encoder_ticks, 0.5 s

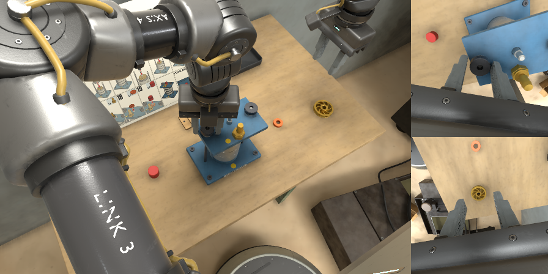R joints 116 36 -118 116 -70 14 77, 481 -261 226, 0 0 -100, 100 0 0, 44. L joints 106 8 -110 103 -69 11 155, 481 59 185, 0 0 -100, -50 -87 0, 37. Torso joints 786. Camera 200 243 739, 41 -27 -87, -50 -87 3
3369,2454,703,3364,1254,2204,2924,44,3251,2133,798,3221,1261,2176,3814,37,786

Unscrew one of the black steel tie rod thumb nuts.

3368,2454,702,3364,1255,2203,2924,44,3281,2119,749,3226,1314,2194,3322,37,787
